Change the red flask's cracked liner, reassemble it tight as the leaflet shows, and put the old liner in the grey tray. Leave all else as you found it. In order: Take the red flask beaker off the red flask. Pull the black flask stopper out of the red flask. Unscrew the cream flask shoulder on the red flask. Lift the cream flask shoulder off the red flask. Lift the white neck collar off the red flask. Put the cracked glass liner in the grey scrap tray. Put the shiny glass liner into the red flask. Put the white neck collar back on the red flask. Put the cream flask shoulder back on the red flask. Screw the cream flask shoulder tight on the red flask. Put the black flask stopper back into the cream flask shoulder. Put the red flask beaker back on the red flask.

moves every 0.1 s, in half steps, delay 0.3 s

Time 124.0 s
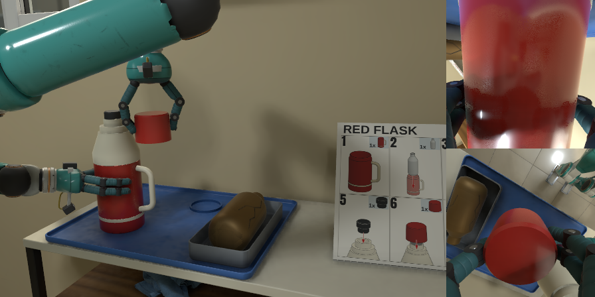C513 R464532464500600501402500482065t500458645i512540646m488539646e490483395 L435576495590514542458500591104t500561646i512439647m488441647e313563498

R429476576500518500500
R428496578500520500500
R428506578500518500500e458488591
R430512575500516500500e455490583
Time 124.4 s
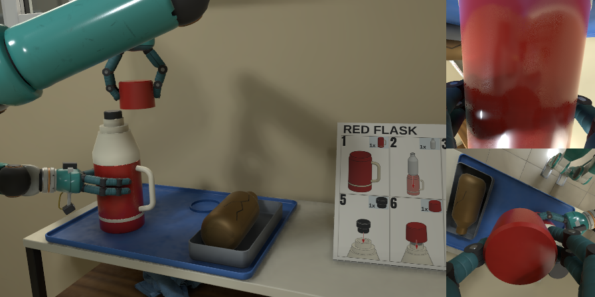C513 R454521475500600500400500492065t500458645i512540646m488539646e487480408 L435576495590514542458500591104t500561646i512439647m488440647e313563498

R446530556502512501500
R467550535502508501500
R488550516
R497538503
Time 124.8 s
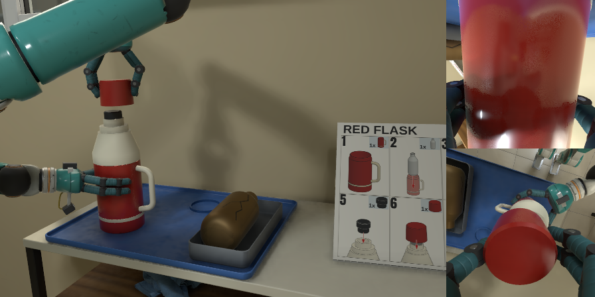C513 R439522492501600500400501505065t500458645i512540646m488539646e478477428 L435576495590514542458500591104t500561646i512439647m488440647e313563498

R501520498
hold
hold
hold
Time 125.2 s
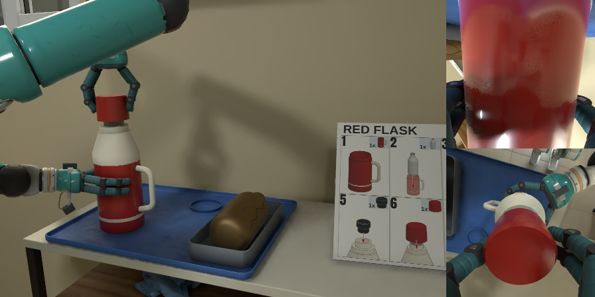C513 R436532495500600500400500507065t500458645i512540646m488539646e477481433 L435576495590514542458500591104t500561646i512439647m488441647e313563498

hold
hold
hold
R500512500
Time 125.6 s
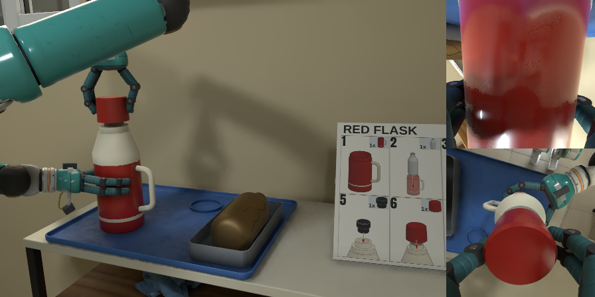C513 R436532495500600501400500507065t500458645i512540646m488539646e477481433 L435576495590514542458500591104t500561646i512439647m488440647e313563498

R500522500502500501500
R502526501
R502522501
R500522500
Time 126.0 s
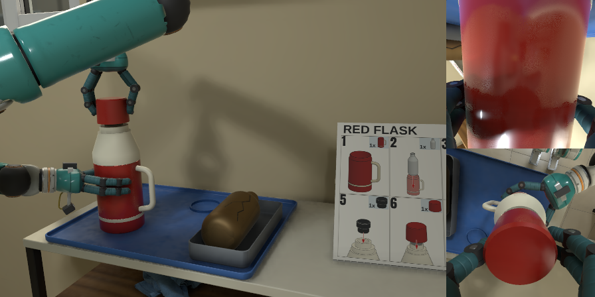C513 R436534495500600501400500507065t500458645i512540646m488539646e478482433 L435576495590514542458500591104t500561646i512439647m488440647e313563498

R500522500
R500522500
R500526500
R501526498
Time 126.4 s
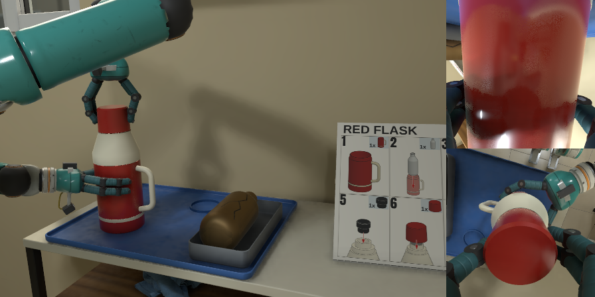C513 R436538495500600502400499507065t500458645i512540646m488539646e478484433 L435576495590514542458500591104t500561646i512439647m488440647e313563498

R501524498
R503516500
R503506500e500496500
R501500498e498492499
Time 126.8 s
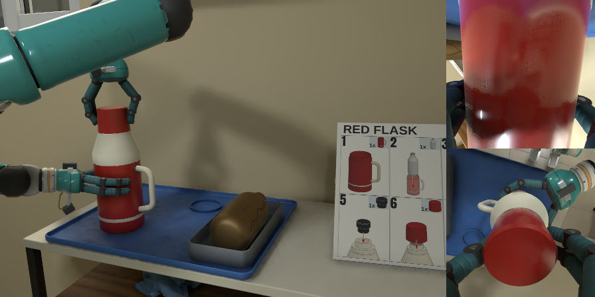C513 R436539495500600503400499507065t500457644i512539646m488538646e478485433 L435576495590514542458500591104t500561646i512439647m488441647e313563498

R501494498
R501492498
R501490498
R500490500
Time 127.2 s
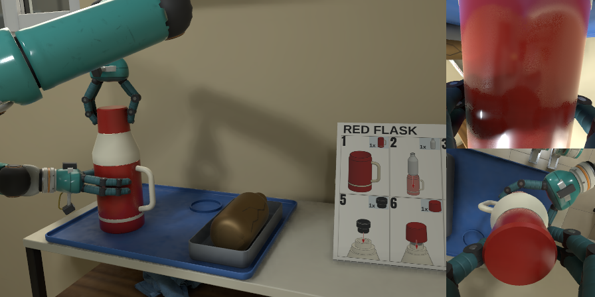C513 R436538495500600501400500507065t500457644i512539646m488538646e478484433 L435576495590514542458500591104t500561646i512439647m488440647e313563498

hold
hold
hold
hold
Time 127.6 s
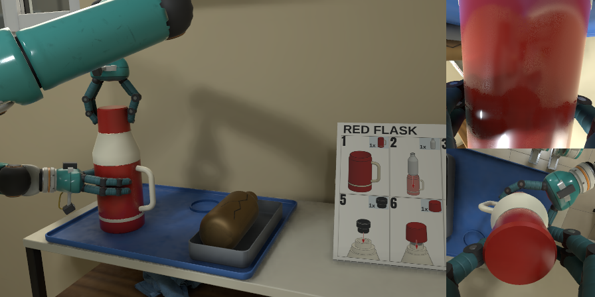C513 R436538495500600501400499507065t500457644i512539646m488538646e478483433 L435576495590514542458499591104t500561646i512439647m488440647e313563498

R500494500
hold
hold
R500498500t500524496i500481497m500482497 L498496499t500476501i500520501m500519501
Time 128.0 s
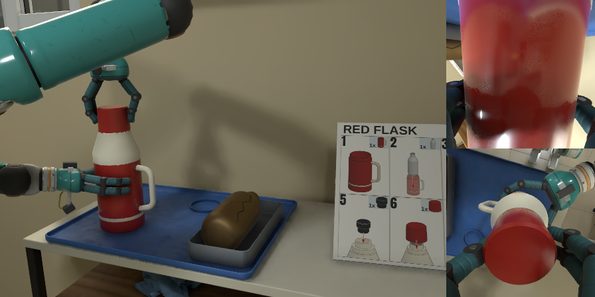C513 R436538495500600501400499507065t500457644i512539646m488538646e478483433 L435576495590514542458500591104t500561646i512439647m488440647e313563498

R500500500t500502500i500498500m500498500 L498488499t500498500i500502500m500502500
Rt500499500i500501500m500501500 L500486500t500501500i500499500m500499500
Rt500498500i500502500m500502500 Lt500502500i500498500m500498500
Rt500497500i500503500m500503500 L500496500t500503501i500497501m500497501
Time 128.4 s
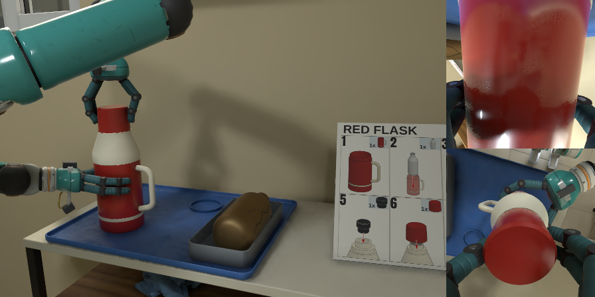C513 R436538495499600502400499507066t500456645i512540646m488539646e478483433 L435576495590515542458500591105t500561645i512438646m488439647e313562499

R500500500t500494500i500507500m500508500 Lt500507500i500493500m500493500
R501484498t500486501i500517500m500518500 Lt500510500i500490500m500489500
R501462498i500516500 L497500500t500510500
R504442498t500492500i500510500m500510500 L482494493t500505500
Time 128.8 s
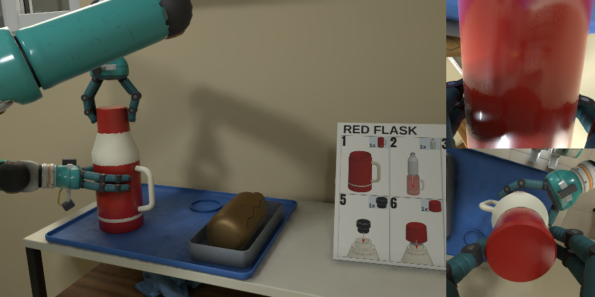C513 R436537495500600502400499507072t500454645i512543646m488543646e478483433 L435574495590514542458500591112t500565646i512435647m488436647e314562499

R510432495 L465488483
R530434489i500499500 L448476474
R553444482i500499500e512482465 L438466471
R566454475m500499500e517484456 L432454468
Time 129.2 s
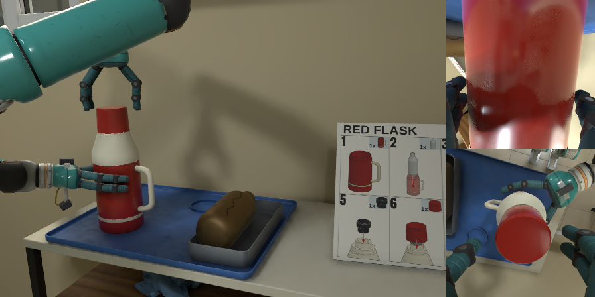C513 R437526494499600502400499507101t500441645i512559647m488559647e477479432 L431573494590514542458500591126t500575646i512426646m488426647e310562499

R566464475 L432448468e460480513
R550476482 L447456476e471482509
R532482491 L466470484e482488506
R517492496 L484486491
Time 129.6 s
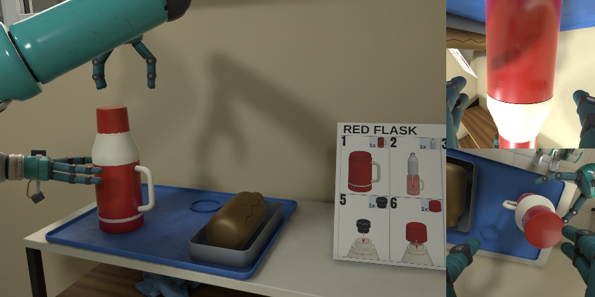C513 R448517490499600501400499508100t500441645i512558647m488558647e479477426 L419565488590514542458500591126t500575645i512426646m488426647e303560501

hold
hold
hold
hold
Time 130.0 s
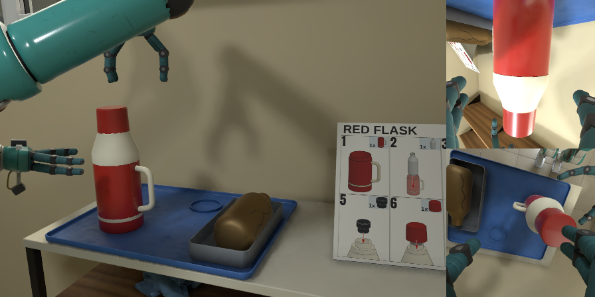C513 R454514488499600501400499507100t500441645i512558647m488558647e481476421 L413560485590514542458500591126t500575645i512426646m488426647e299558502

hold
hold
hold
hold
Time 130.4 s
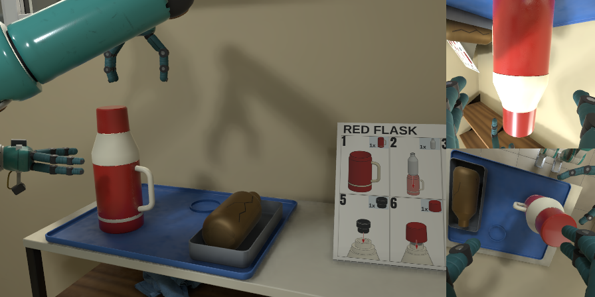C513 R454513488500600501400499508100t500441645i512558647m488558647e481476421 L413560485590514542458499591126t500575645i512426646m488426647e299558502

hold
hold
hold
hold
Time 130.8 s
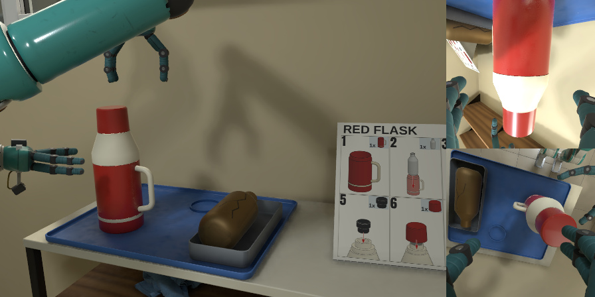C513 R454513488500600501400499508100t500441645i512558647m488558647e481476421 L413560485590514542458499591126t500575645i512426646m488426647e299558502

hold
hold
hold
hold
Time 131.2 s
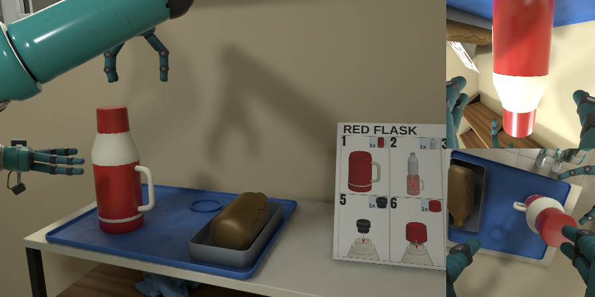C513 R454514488500600501400499508100t500441645i512558647m488558647e481476421 L413560485590514542458500591126t500575645i512426646m488426647e299558502

hold
hold
hold
hold
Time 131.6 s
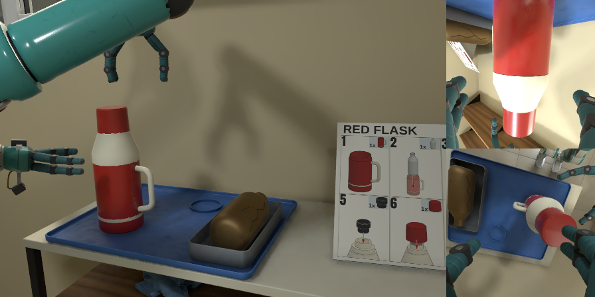C513 R454514488500600501400499508100t500441645i512558647m488558647e481476421 L413560485590514542458500591126t500575645i512426646m488426647e299558502

hold
hold
hold
hold
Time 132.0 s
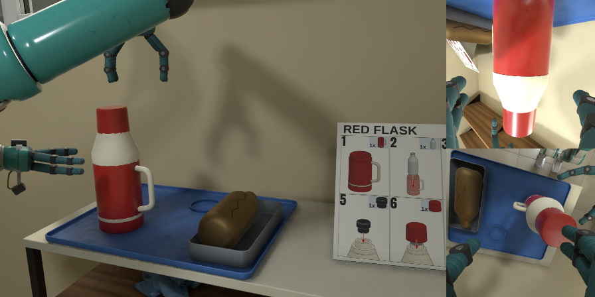C513 R454514488500600501400499508100t500441645i512558647m488558647e481476421 L413560485590514542458500591126t500575645i512426646m488426647e299558502

hold
hold
hold
hold
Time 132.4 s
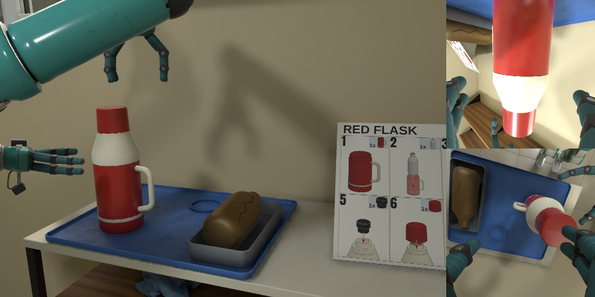C513 R454514488500600501400499508100t500441645i512558647m488558647e481476421 L413560485590514542458499591126t500575645i512426646m488426647e299558502

hold
hold
hold
hold
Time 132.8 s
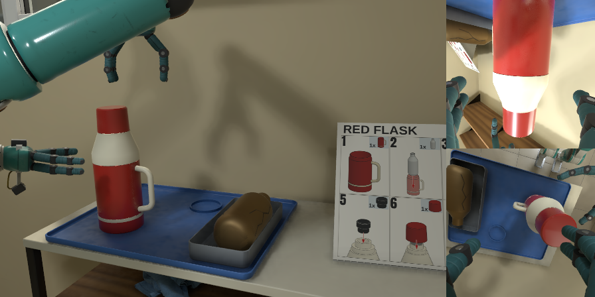C513 R454514488500600501400499508100t500441645i512558647m488558647e481476421 L413560485590514542458499591126t500575645i512426646m488426647e299558502

hold
hold
hold
hold
